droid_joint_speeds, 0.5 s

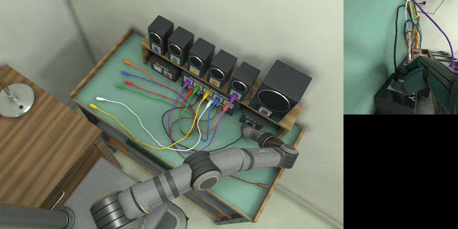R joints 28 77 -24 43 -102 -89 4, 589 -192 35, 65 20 -73, -23 97 5, 4, tips 16 29 103, 13 53 105, 6 38 53. Torso joints 589. Base. Camera 111 -148 1062, 32 21 -92, 56 -83 0

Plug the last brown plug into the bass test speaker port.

[-0.02, -0.05, 0.00, 0.11, 0.02, 0.05, -0.02, 0.83, -0.006, -0.009, 0.001, 0.000, 0.004, 0.000, 0.000, -0.001, 0.015, 0.000, 0.000, 0.000, 0.000]
